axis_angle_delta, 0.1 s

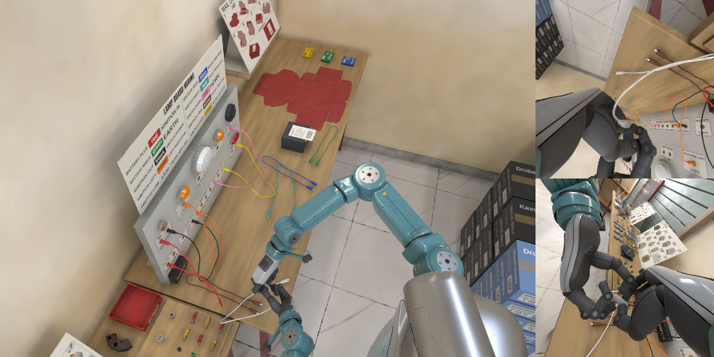R 492 -169 176, 0 0 -100, 50 87 0, 0, tips 18 35 106, 19 56 107, 7 45 63. L 485 -169 188, 86 -51 8, 31 64 70, 9, tips 17 -30 106, 18 -64 108, 6 -43 74. Base. Camera 320 322 1329, 20 -61 -77, -95 -32 0

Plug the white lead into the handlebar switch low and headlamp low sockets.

right gripper: 0.0; thumb: 0.0 0.6 -0.3; index: 0.1 -0.8 -0.5; middle: 0.0 0.0 0.0
left position: 0.0 0.0 0.0; gripper: 0.4; thumb: 0.0 -0.2 0.0; index: 0.1 0.6 0.0; middle: 0.0 0.0 0.0
base: 0.0 0.0 0.0
